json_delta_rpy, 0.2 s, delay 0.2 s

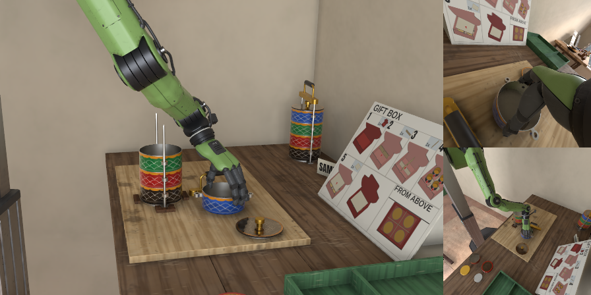R 251 -521 856, 7 -7 -99, -66 -75 0, 96, tips 13 -14 122, 22 106 124, 3 104 128, -14 102 123. Base. Camera -946 -544 1322, 96 3 -28, 4 -100 2

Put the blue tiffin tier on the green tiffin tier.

{"arm": {"position": {"x": -0.2, "y": 0.0, "z": 5.9}, "rotation": {"roll": -0.4, "pitch": 0.3, "yaw": 0.0}, "grip": 0.93, "ring": {"ring_x": -0.1, "ring_y": 0.9, "ring_z": -0.3}}}
